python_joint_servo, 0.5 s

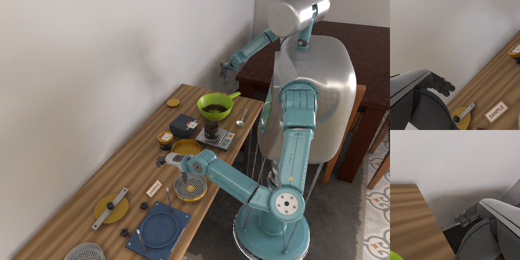R joints 30 83 -64 107 25 -59 128, 393 -528 155, 25 10 -96, 33 -94 -1, 96, tips 15 -12 123, 21 102 125, 4 106 125. L joints -3 60 -4 119 50 -43 11, 453 329 248, 28 -10 -95, -90 32 -30, 96, tips 15 12 123, 21 -106 124, 4 -106 125. Torso joints 443. Base. Camera 156 997 1076, 21 -73 -65, -97 -23 -6
right.servo_j([0.531, 1.446, -1.110, 1.862, 0.444, -1.030, 2.237])
right.gripper.move(0.096)
right.move_thumb(0.015, -0.012, 0.123)
right.move_index(0.021, 0.102, 0.125)
right.move_middle(0.004, 0.106, 0.125)
left.servo_j([-0.052, 1.039, -0.066, 2.079, 0.876, -0.744, 0.184])
left.gripper.move(0.096)
left.move_thumb(0.015, 0.012, 0.123)
left.move_index(0.021, -0.106, 0.124)
left.move_middle(0.004, -0.106, 0.125)
torso.move(0.443)
base.move(0.000, 0.000, 0.000)

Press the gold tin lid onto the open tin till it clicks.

right.servo_j([0.678, 1.278, -1.115, 1.513, 0.632, -1.279, 2.316])
right.move_thumb(0.016, -0.012, 0.123)
right.move_index(0.021, 0.106, 0.124)
right.move_middle(0.004, 0.107, 0.125)
left.servo_j([-0.054, 1.043, -0.061, 2.083, 0.878, -0.746, 0.187])
torso.move(0.441)
